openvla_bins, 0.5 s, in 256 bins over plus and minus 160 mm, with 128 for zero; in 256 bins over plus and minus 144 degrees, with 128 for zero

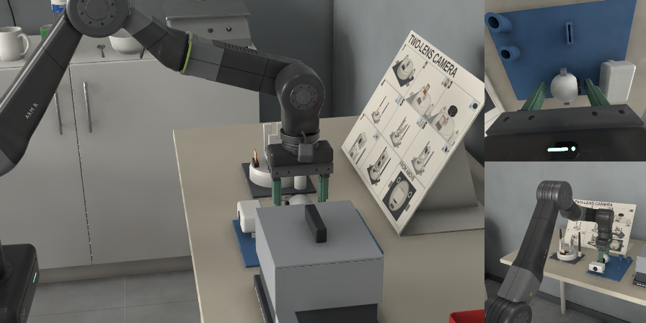R 105 84 1468, 3 92 39, -99 8 -11, 70. Camera 698, -3 -92 -39

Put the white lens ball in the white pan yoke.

128 128 128 128 128 128 80
